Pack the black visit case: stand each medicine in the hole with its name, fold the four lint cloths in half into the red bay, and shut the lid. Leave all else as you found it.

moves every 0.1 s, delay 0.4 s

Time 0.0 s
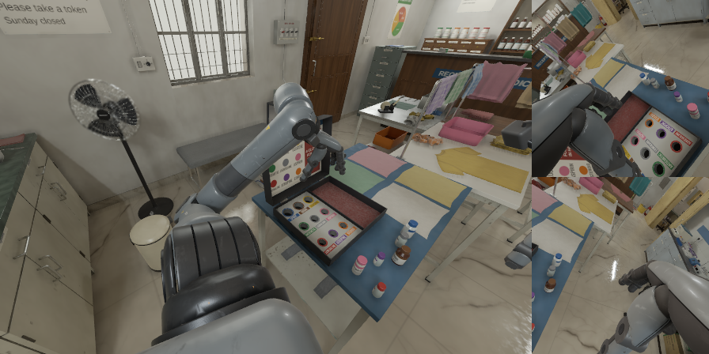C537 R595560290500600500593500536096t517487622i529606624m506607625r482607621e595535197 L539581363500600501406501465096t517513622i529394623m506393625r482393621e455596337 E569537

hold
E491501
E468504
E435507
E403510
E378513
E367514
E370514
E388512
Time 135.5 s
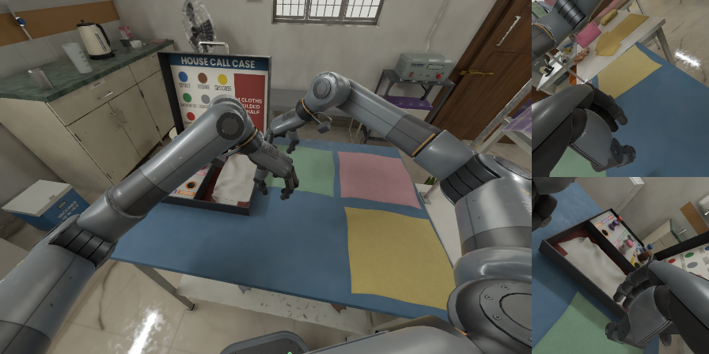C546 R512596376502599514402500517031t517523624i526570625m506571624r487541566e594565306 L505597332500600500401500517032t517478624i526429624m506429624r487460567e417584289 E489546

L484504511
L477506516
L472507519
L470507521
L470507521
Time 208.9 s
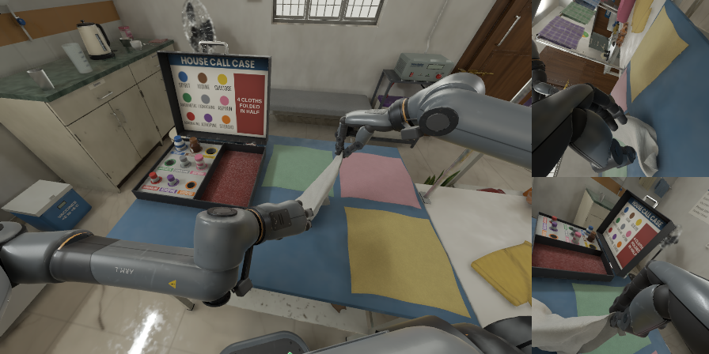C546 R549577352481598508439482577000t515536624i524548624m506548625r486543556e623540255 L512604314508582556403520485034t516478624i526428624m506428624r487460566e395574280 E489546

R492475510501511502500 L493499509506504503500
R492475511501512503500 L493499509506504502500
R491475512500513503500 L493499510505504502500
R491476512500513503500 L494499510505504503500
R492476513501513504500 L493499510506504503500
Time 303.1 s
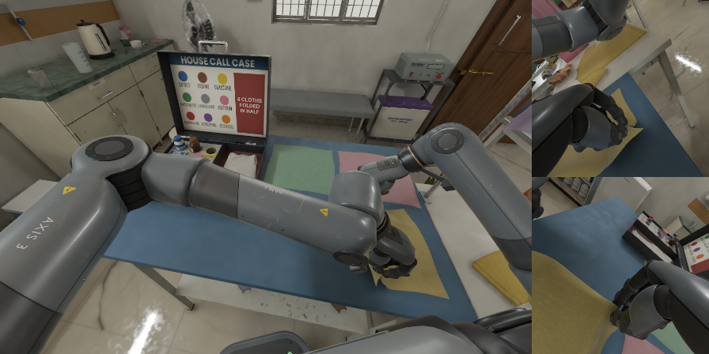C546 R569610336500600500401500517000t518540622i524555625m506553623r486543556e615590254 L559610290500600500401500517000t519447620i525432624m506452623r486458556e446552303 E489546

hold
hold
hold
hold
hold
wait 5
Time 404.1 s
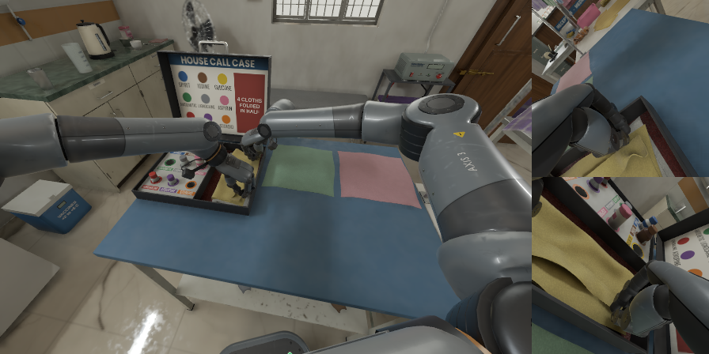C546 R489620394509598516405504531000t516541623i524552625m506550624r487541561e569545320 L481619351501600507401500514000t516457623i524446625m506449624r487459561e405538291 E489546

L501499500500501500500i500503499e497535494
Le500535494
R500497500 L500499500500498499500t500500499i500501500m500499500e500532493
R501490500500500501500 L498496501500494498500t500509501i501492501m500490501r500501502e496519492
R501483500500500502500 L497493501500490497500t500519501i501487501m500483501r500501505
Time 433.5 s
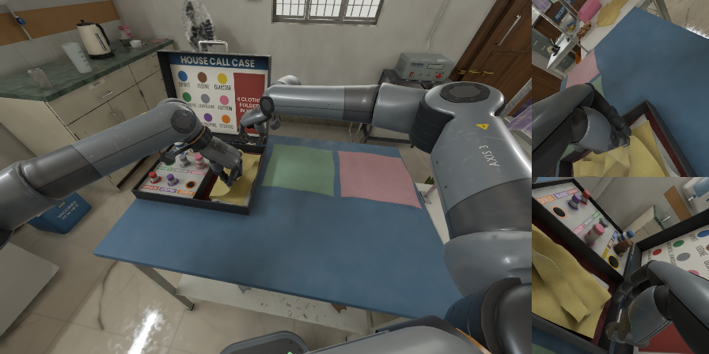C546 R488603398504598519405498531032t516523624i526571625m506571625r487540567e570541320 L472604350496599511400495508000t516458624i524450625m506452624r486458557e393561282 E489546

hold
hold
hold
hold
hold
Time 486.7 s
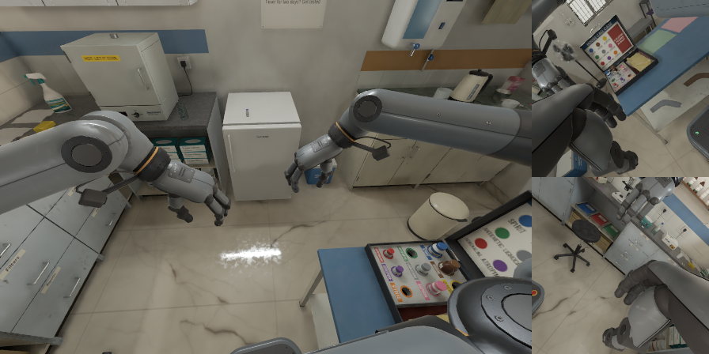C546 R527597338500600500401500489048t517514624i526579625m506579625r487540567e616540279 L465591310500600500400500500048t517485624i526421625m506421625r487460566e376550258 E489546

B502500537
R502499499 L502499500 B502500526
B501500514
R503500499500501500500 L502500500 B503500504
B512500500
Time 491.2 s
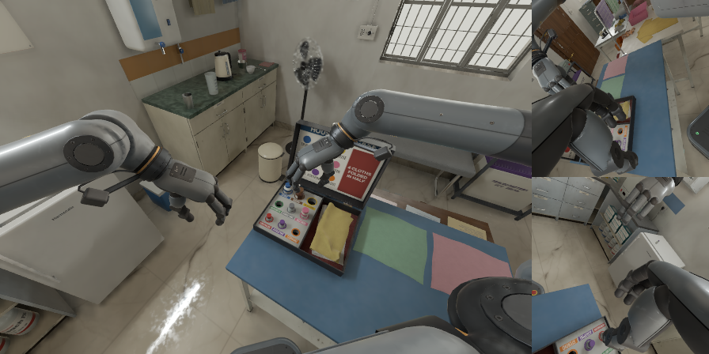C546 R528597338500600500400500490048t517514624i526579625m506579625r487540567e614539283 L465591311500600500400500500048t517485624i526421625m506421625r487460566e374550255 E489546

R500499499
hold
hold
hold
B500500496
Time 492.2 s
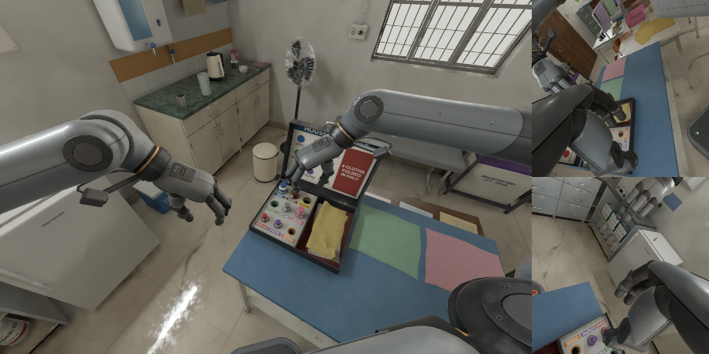C546 R528597338500600500400500490048t517514624i526579625m506579625r487540567e614539282 L465591311500600500400500500048t517485624i526421625m506421625r487460566e375550255 E489546

B509499432
B509499428
B509499426
B510499426
B509499428
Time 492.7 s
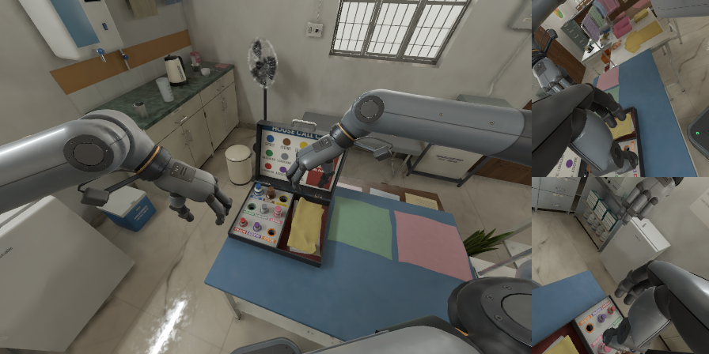C546 R528597338500600500400500490048t517514624i526579625m506579625r487540567e613539284 L466591311500600500400500500048t517485624i526421625m506421625r487460566e374550252 E489546

R501500500 B508499433
B508499441
B507500451
B505500462
R498499499 B503500474
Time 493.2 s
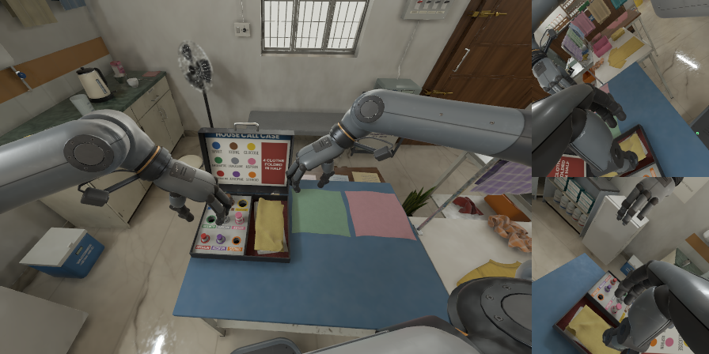C546 R528597338500600500400500490048t517514624i526579625m506579625r487540567e613539284 L466591311500600500400500500048t517485624i526421625m506421625r487460566e374550252 E489546

R498499499 L498500499 B502500487
R497500499 L498500498
R498500500
hold
hold
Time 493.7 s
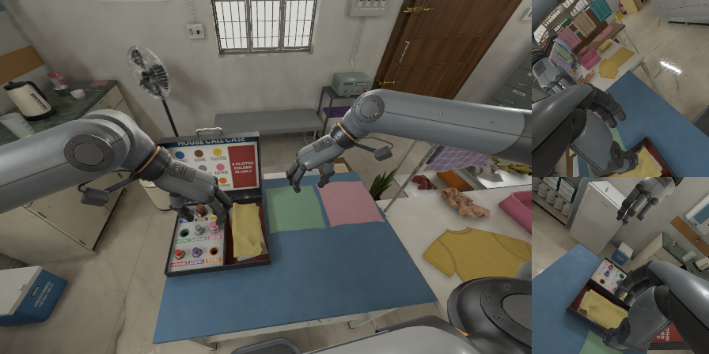C546 R528597338500600500400500490048t517514624i526579625m506579625r487540567e614539282 L465591311500600500400500500048t517485624i526421625m506421625r487460566e374550255 E489546

hold
L500500501500499500500t500499500m500501500
L499498507500496500500t500495500i500505500m500505500
L497497514500492499500
L495496521501488499500t500499500i500501500m500501500
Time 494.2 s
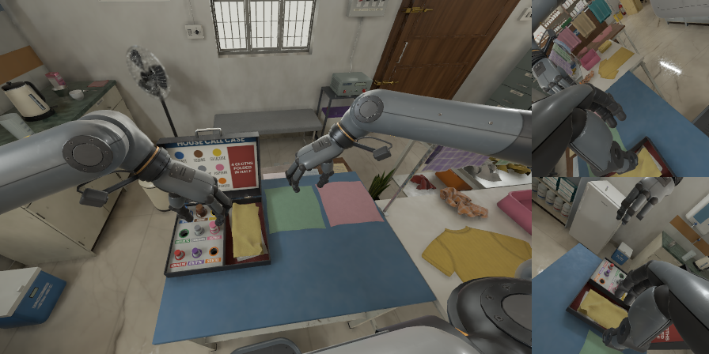C546 R528597338500600500400500490048t517514624i526579625m506579625r487540567e615539282 L465591311500600500400500500048t517485624i526421625m506421625r487460566e375550255 E489546

L494495526501486499500t500494499i500502500m500503499r500500499
L494494528501485499500t500499500m500501500r500500501
L495494528501485499500t500497500m500502500r500501500
L495494527501485499500t500501500m500499500r500500501
L494494528501484499500t500501500
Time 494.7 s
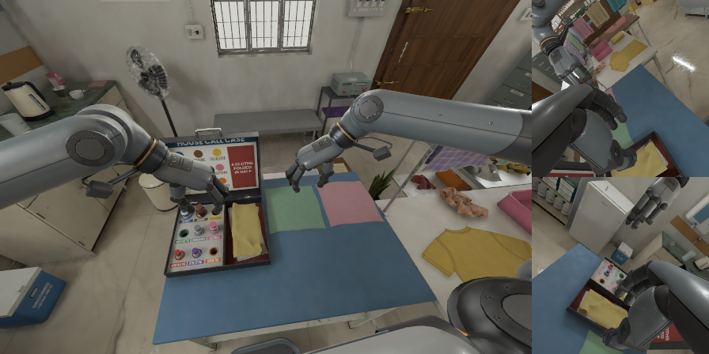C546 R528597338500600500400500490048t517514624i526579625m506579625r487540567e615539282 L464590318501600501401501486041t517482624i526425625m506425625r487460566e375550256 E489546

L494495527501484499500
L494494527501485499500
L494494528501485500500e505496510
L494494528501484500500e505496510
L495494527501484499500e505499510
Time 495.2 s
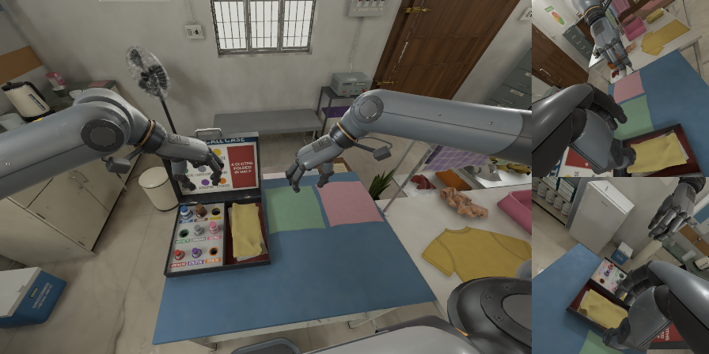C546 R528597338500600500400500490048t517514624i526579625m506579625r487540567e614539282 L461586334503600502410503457037t517480623i526427625m506426624r487460567e376550259 E489546

L495495527501485499500e506499511
L494496528501485499500
L493497529502484499500
L493499530502484500500
L493500532502485500500
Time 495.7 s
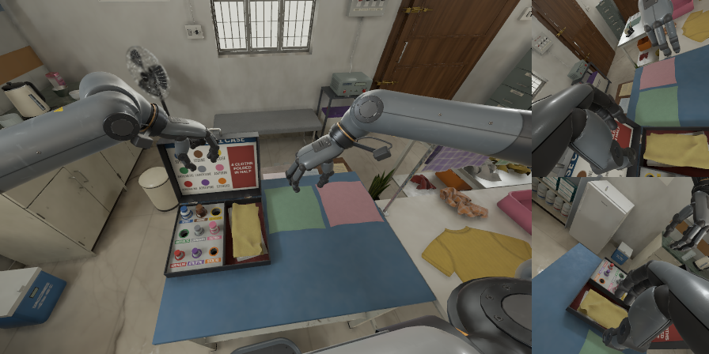C546 R528598338500600500400500490048t517514624i526579625m506579625r487540567e614540282 L458583349504600503426505432038t517480623i526427625m506426624r487460567e379550264 E489546

L493502533502485500500
L492504534502484500500
L492505534502484500500
L492504534502485500500
L492505534502485500500e516500518
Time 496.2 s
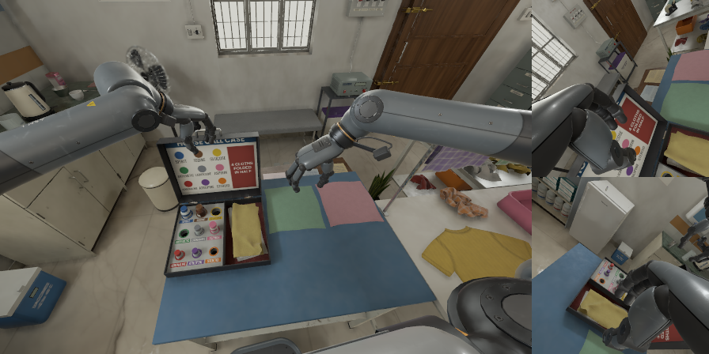C546 R528597338500600500400500490048t517514624i526579625m506579625r487540567e614539282 L454582366504600507449508414038t517480623i526427625m506426624r487460567e383550272 E489546

L493505535502484500500e518500517
L493504535502484500500
L493504534502485500500
L493505532503485501500
L493504529503485501500
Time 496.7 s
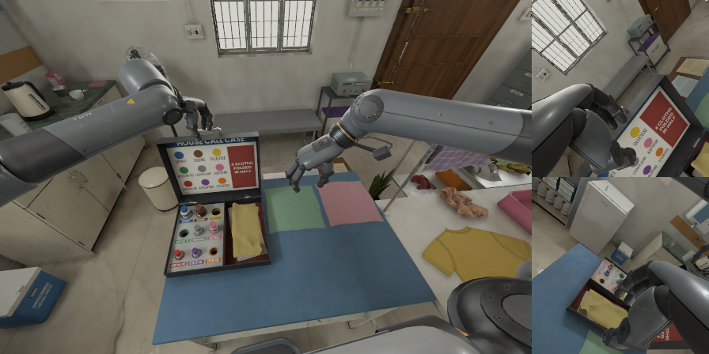C546 R528597338500600500400500490048t517514624i526579625m506579625r487540567e614539282 L449584386502600510477510403038t517480623i526427625m506426624r487460567e392552281 E489546

L493506526502487500500
L494508524501490500500
L497511516501494500500
L499513507
L499509502
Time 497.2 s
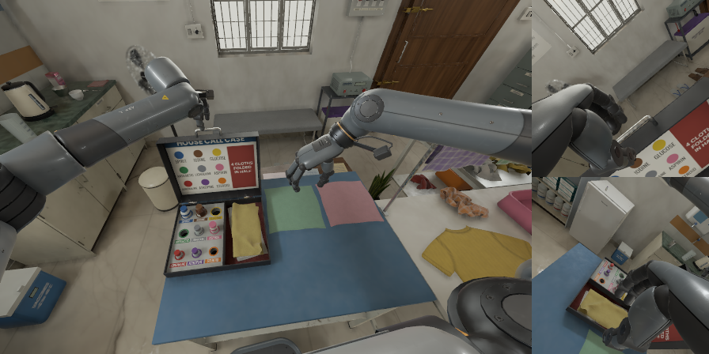C546 R528597338500600500400500490048t517514624i526579625m506579625r487540567e614539282 L446587403499599513506513401038t517480623i526427625m506426624r487460567e404553291 E489546

hold
hold
hold
L501502501
L502505503
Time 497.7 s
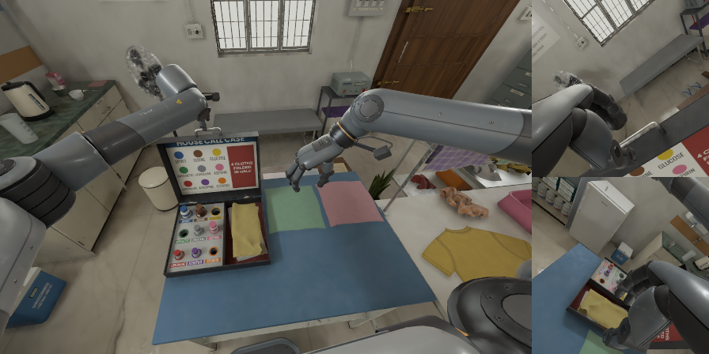C546 R528597338500600500400500490048t517514624i526579625m506579625r487540567e614539282 L444592409499599514513514402038t517480623i526427625m506426624r487460567e412556295 E489546

L502508504
L502509504
L502510503
L501510502
L500510501
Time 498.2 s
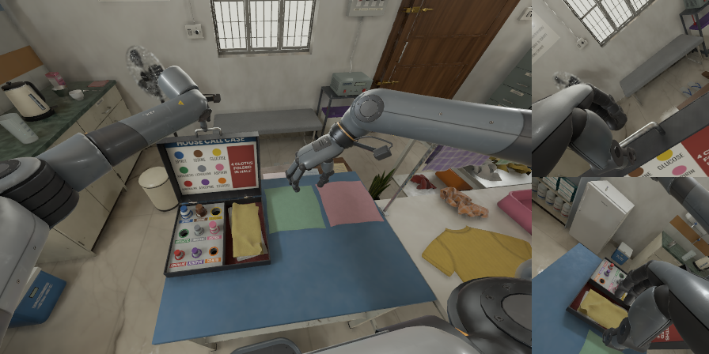C546 R528597338500600500400500490048t517514624i526579625m506579625r487540567e614539282 L445593410498599514513514402038t517480623i526427625m506426624r487460567e412556296 E489546

L500510501
L500508501
L500505501
hold
L500501500
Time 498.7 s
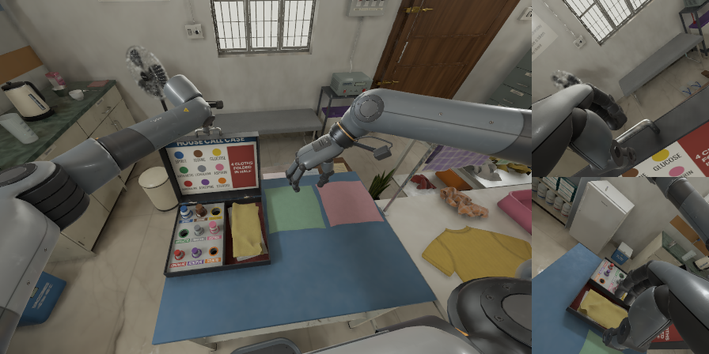C546 R528597338500600500400500490048t517514624i526579625m506579625r487540567e614539282 L445599412498599514513514402038t517480623i526427625m506426624r487460567e415559296 E489546

hold
hold
Lt500498500i500503500m500502500
Lt500496500i500505500m500504500
Lt500496500m500504500
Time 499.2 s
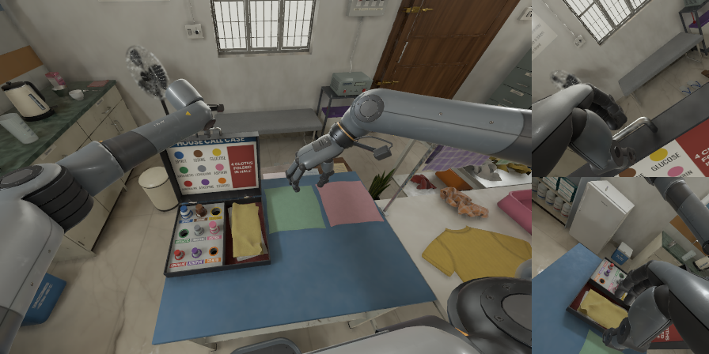C546 R528597338500600500400500490048t517514624i526579625m506579625r487540567e614539282 L445601412498599514513514402038t517480623i526427625m506426624r487460567e415560297 E489546

Lt500496500i500505500m500504500
Lt500497500i500505500m500504500
Lt500497500i500505500m500504500
Lt500497500i500505500m500504500
Lt500496500i500505500m500504500
Li500505500m500504500
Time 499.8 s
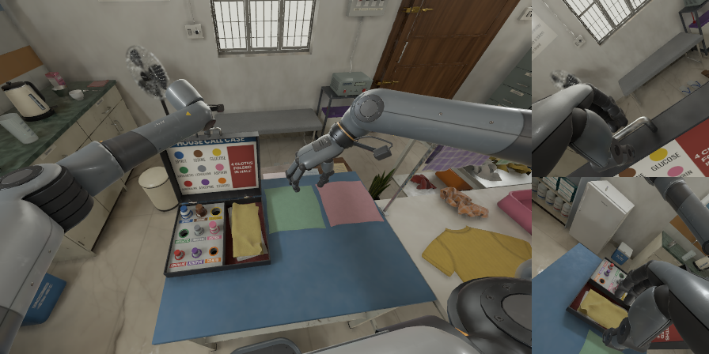C546 R528597338500600500400500490048t517514624i526579625m506579625r487540567e614539282 L445601412498599514513514402028t517476623i525433625m506431624r487460567e415560297 E489546

Lt500496500i500505500m500505500
Lt500496500i500505500m500505500
Lt500496500i499505500m500505500
Lt500496500i500501499m500505500
Lt500496500i500500499m500505500
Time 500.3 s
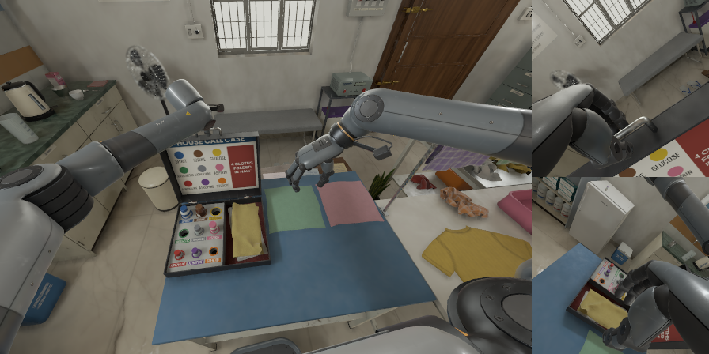C546 R528597338500600500400500490048t517514624i526579625m506579625r487540567e614539282 L445601412498599514513514402016t517471623i525440625m506437624r487460567e415560297 E489546

Lt500496500m500500499
Lt500496500m500499499
Lt500499500m500502499
Lt501493498i500504499m500507498r500500498
Lt502486495i499508497m500511496r500500497
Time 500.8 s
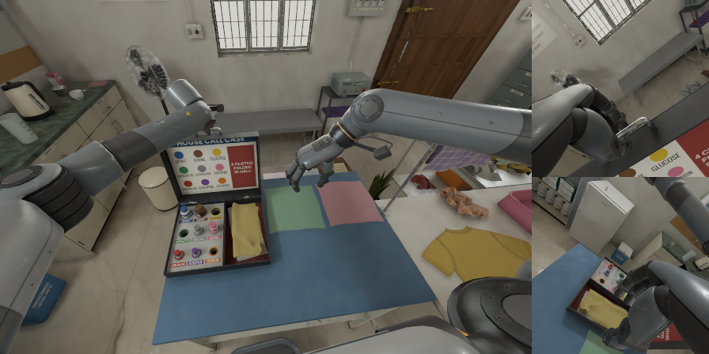C546 R528597338500600500400500490048t517514624i526579625m506579625r487540567e614539282 L445601412498599514513514402006t517465623i524442624m506443625r487460567e416560296 E489546

L500499499t502481492i499511496m500512495r500500497
Li499509496r500500497
Li499509497r500500497
Lr500500497
Lt502484494m500510495r500500497
Lr500500497
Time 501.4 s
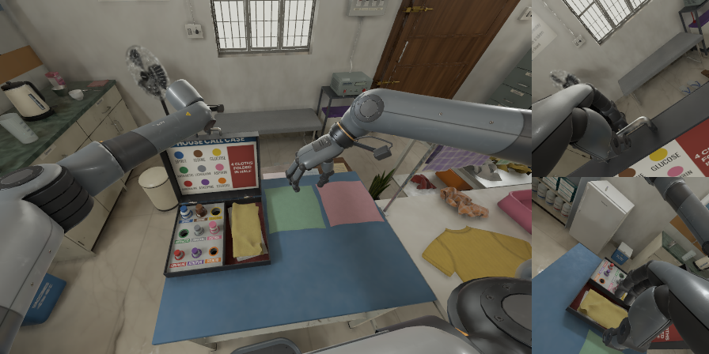C546 R528597338500600500400500490048t517514624i526579625m506579625r487540567e614539282 L445601412498599513513514402001t517462623i524444624m506445624r487460565e415560296 E489546

hold
Lr500499497
L500496499
L500494498
Lr500499499
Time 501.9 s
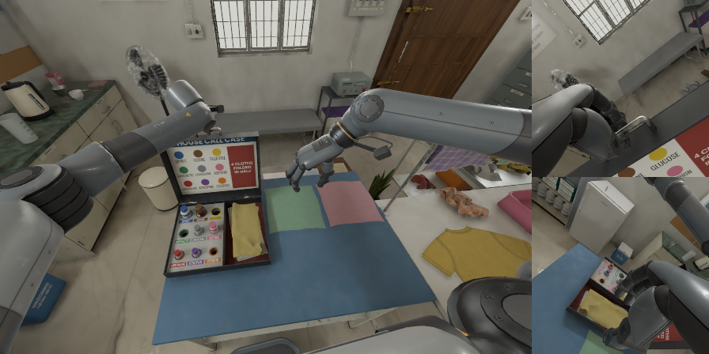C546 R528597338500600500400500490048t517514624i526579625m506579625r487540567e614539282 L445601412498599513513514402000t517461622i524445624m506445624r487459560e415560296 E489546

hold
hold
L500494492501500500500e491495497
L501494485502500501500
L503493477504500501500
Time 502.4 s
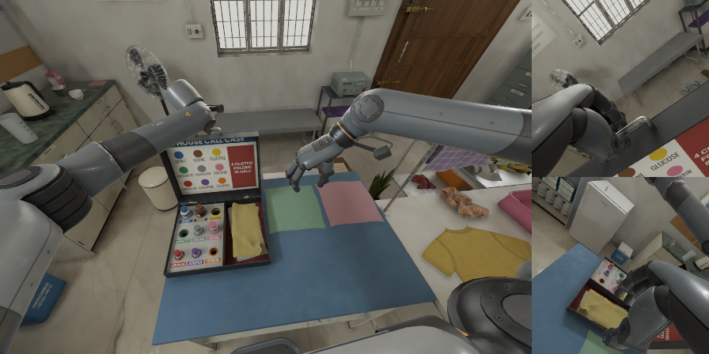C546 R528597338500600500400500490048t517514624i526579625m506579625r487540567e615539281 L446601411499599513513513402000t517462623i524445624m506446625r487458557e415560296 E489546

L504492470504500500500
L504491467504500500500
L504493468504500501500
L504494468504500501500
L505495468503500500500
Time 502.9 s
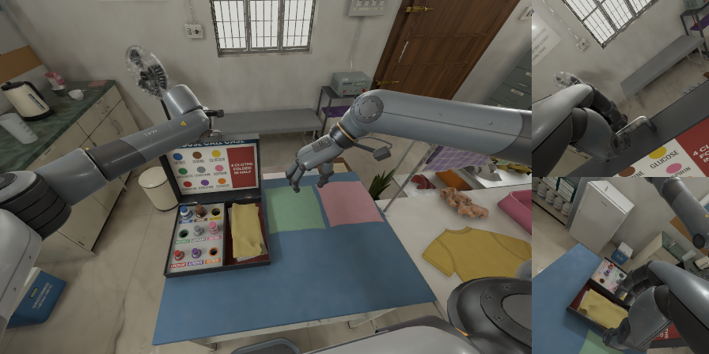C546 R528598338500600500400500490048t517514624i526579625m506579625r487540567e614539281 L446600405498598518513518402000t517461623i524445624m506445625r486458556e408560292 E489546

L505497468503500500500e482501483
L505498467504500501500e483501483
L505499467504500501500e485504483
L505501468504500501500e487504484
L505502468504500500500e488505484
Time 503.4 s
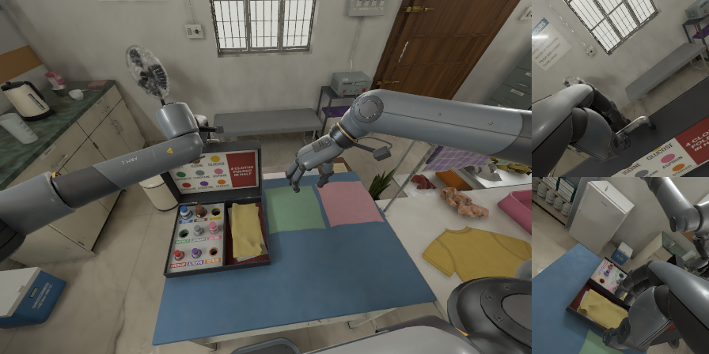C546 R528598338500600500400500490048t517514624i526579625m506579625r487540567e615539281 L448599388497597525513526404000t517462623i524445624m506445625r486458556e395563282 E489546

L505503468503500500500e489504485
L505505468503500501500e490505485
L505506469504500501500e492508485
L505507469504500501500e492507485
L506508469504500501500t503482493r500499500e493506486
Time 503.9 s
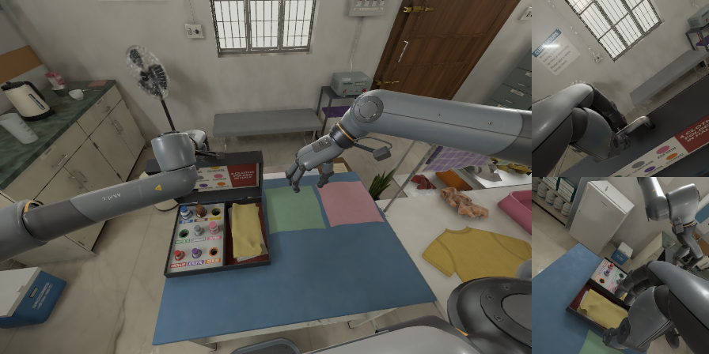C546 R528598338500600500400500490048t517514624i526579625m506579625r487540567e615539281 L450601372496594534513534407000t516462623i524445624m506446624r486458556e387566273 E489546

L506509469504500500500e494509485
L505510470504500500500e495509485
L506511470504500501500e496509487
L506512471504500501500e497510487
L506513471504501500500e498511486
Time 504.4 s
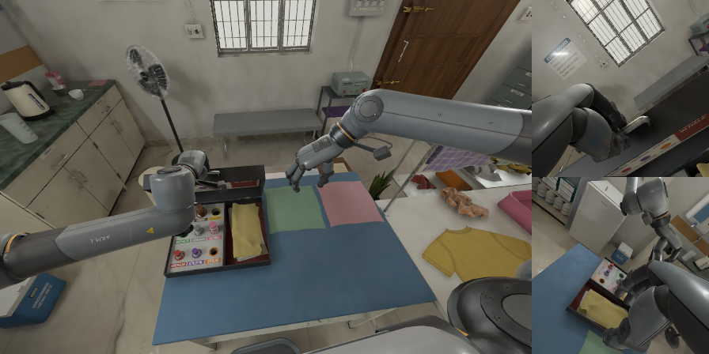C546 R528597338500600500400500490048t517514624i526579625m506579625r487540567e615539281 L452607357494591541512542410000t516462623i524445624m506446624r486457556e382570265 E489546

L506514472503501501500e498511487
L505511477503500501500e500509491
L505507483e500506495
L504502489e501503498
Le500501499
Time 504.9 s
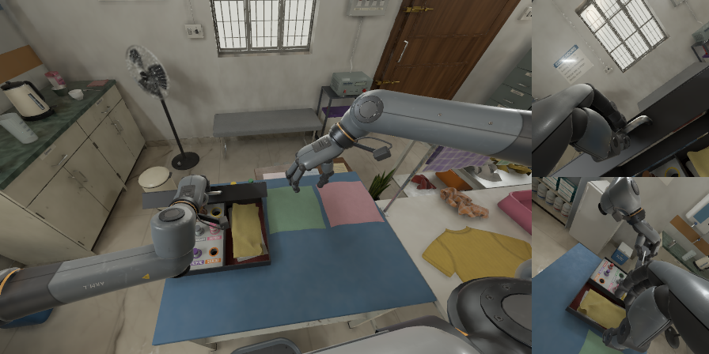C546 R528598338500600500400500490048t517514624i526579625m506579625r487540567e615539281 L454615343494587549511549414000t516461623i524445624m506446624r486457556e380576256 E489546

hold
hold
L503501491501500500500
L504505486502500500500
L505511481503500500500
L505515477504500501500e502510492
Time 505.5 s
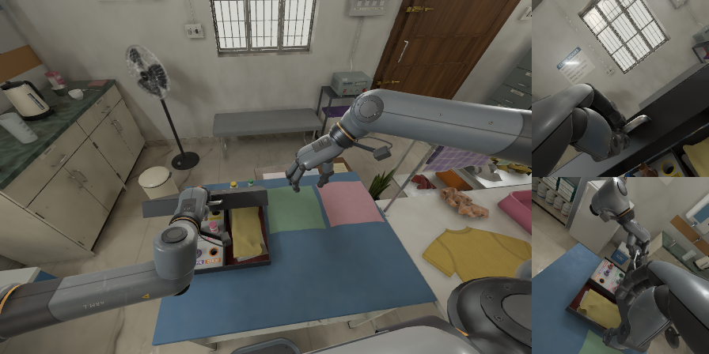C546 R528597338500600500400500490048t517514624i526579625m506579625r487540567e615539281 L455619338493586551511551415000t516461623i524445624m506446624r486457556e380579253 E489546

L506518475504500501500t504483493i499510496m500509495e502511491
L506519476504501501500e503512490
L505520476503501501500e504512490
L505522477503500500500e505513491
L505522479504500500500e507514492
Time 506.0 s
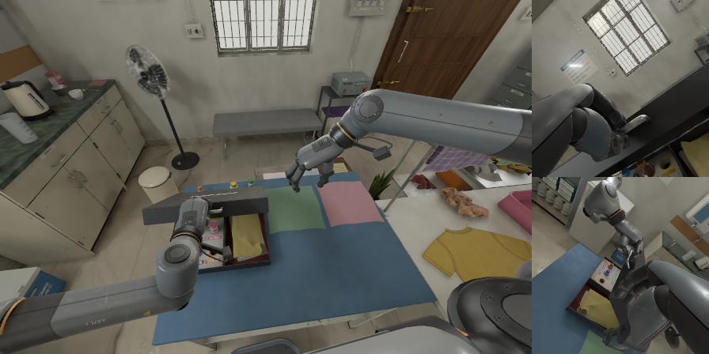C546 R528597338500600500400500490048t517514624i526579625m506579625r487540567e615539281 L455624333493583555511555417000t516460622i524445624m506446624r486457556e380582250 E489546

L505523479504500501500e506514493
L505524479503500501500t504485494m500509496e507514494
L505524481503500501500e508514494
L505525482503500500500e508513495
L505526482503501500500
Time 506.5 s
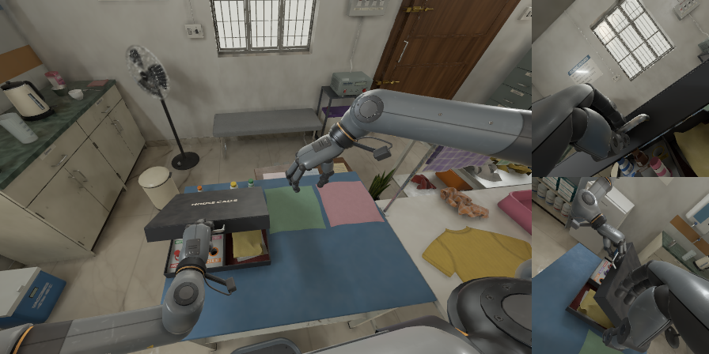C546 R528597338500600500400500490048t517514624i526579625m506579625r487540567e615539281 L456636323492579561511562422000t516459622i524445624m506447624r486457556e382589245 E489546

L505527483504501501500
L505527485503500501500
L505522487502500501500
L504514490
L504508492500500500500
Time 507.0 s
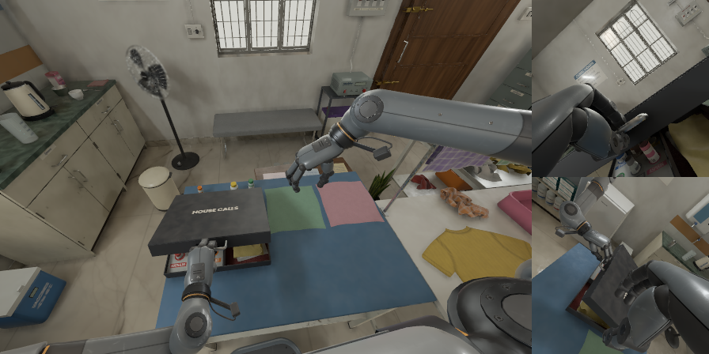C546 R528597338500600500400500490048t517514624i526579625m506579625r487540567e615539281 L457650316492574567510568427000t516459622i524446624m506448624r486457556e385596242 E489546

hold
hold
hold
L503497496
L503494496
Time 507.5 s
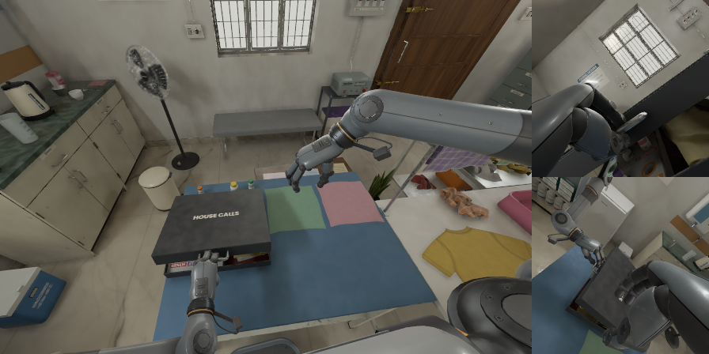C546 R528597338500600500400500490048t517514624i526579625m506579625r487540567e615539281 L458659313491570571510571430000t516458622i524446624m506448624r486457556e389601240 E489546

L503494496
hold
Lt505485494i499511496
hold
L504499495
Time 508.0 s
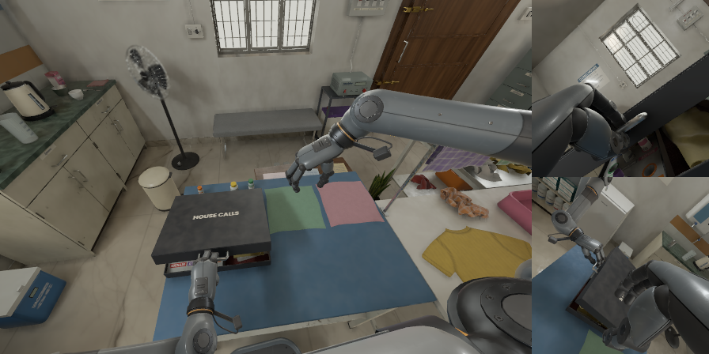C546 R528597338500600500400500490048t517514624i526579625m506579625r487540567e615539281 L458658313491570570510571430000t516459622i524446624m506448624r486457556e389601240 E489546

L504503493e503502503
L504508492
L504514491501500501500
L504518490502500501500
L504520490503501501500
L504520490502501501500
L504519491501500500500
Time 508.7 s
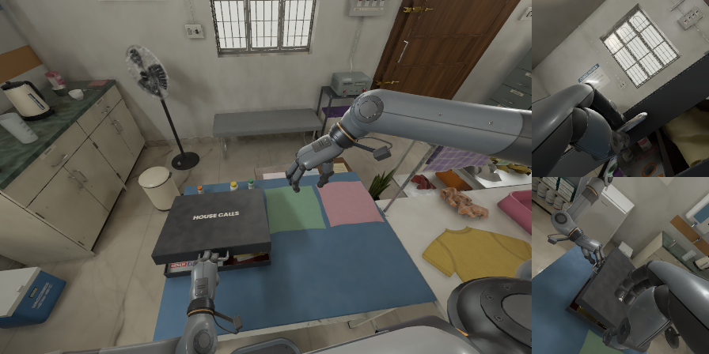C546 R528597338500600500400500490048t517514624i526579625m506579625r487540567e615539281 L458660313491570571510571431000t517459622i524446624m506448624r486457556e389601241 E489546

L504517492501500500500
L504513493501500501500
L504511493501500501500
L504509494
L504507494
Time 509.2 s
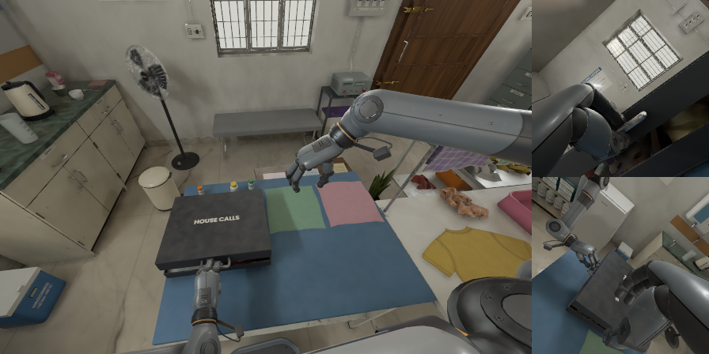C546 R528597338500600500400500490048t517514624i526579625m506579625r487540567e615539281 L458669311491566574509575434000t517458622i524446624m506449624r486457556e394606240 E489546

L504505494
hold
hold
hold
L504502495500500500500
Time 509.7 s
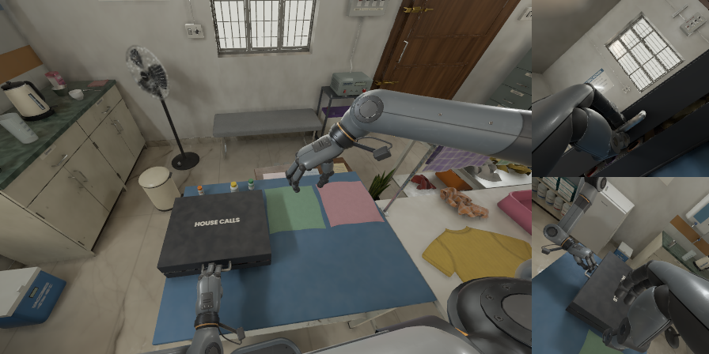C546 R528597338500600500400500490048t517514624i526579625m506579625r487540567e615539282 L458675310490564576509577436000t517458622i524446624m506449624r486457556e397609240 E489546

L504504495
L504504495500501501500
L504503495t504486495i499512495
L504502495
hold
hold
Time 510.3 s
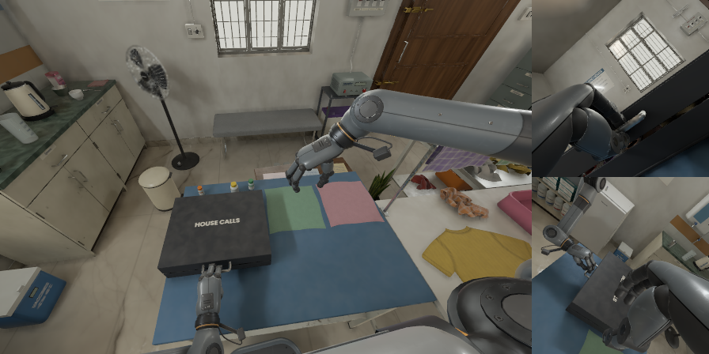C546 R528597338500600500400500490048t517514624i526579625m506579625r487540567e615539282 L458676310490564576509577437000t517458622i524446624m506449624r486457556e398610240 E489546

L503503496t502493497i500506497m500504498
Lt500500499i500501500m500501500
Lt500501500i500499500m500499500
Lt500501500i500498500m500498500
Lt500502500m500498499
Lt500502500i500498500m500498499
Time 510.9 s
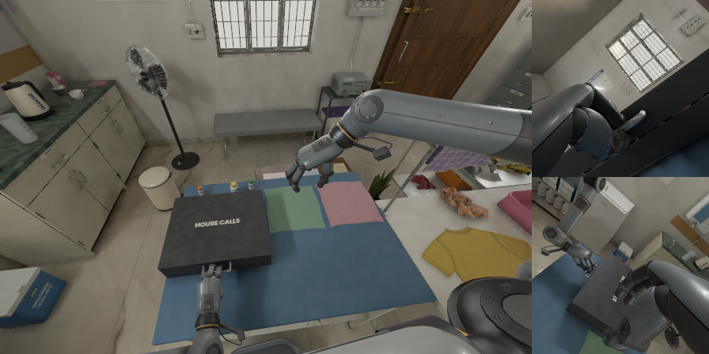C546 R528597338500600500400500490048t517514624i526579625m506579625r487540567e615539282 L458677310490564577508577437000t517458622i524446624m506449624r486457556e398610240 E489546

L501502497t500510501i501492500m500489500r500502504
Lt500512501i501487500m500485499r500503506
Lm500485499r500502507
Li500496500m500494500r500501506
Lm500501501
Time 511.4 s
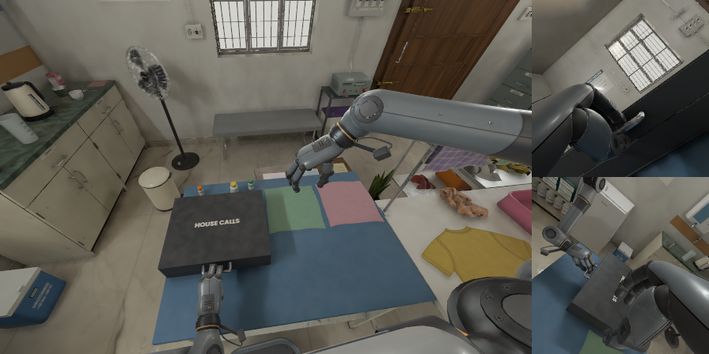C546 R528597338500600500400500490048t517514624i526579625m506579625r487540567e614539282 L459677310491564577508577437002t516461622i524443624m506445624r486457556e398610240 E489546

hold
Lr500500501
Lm500501500r500500501
hold
hold
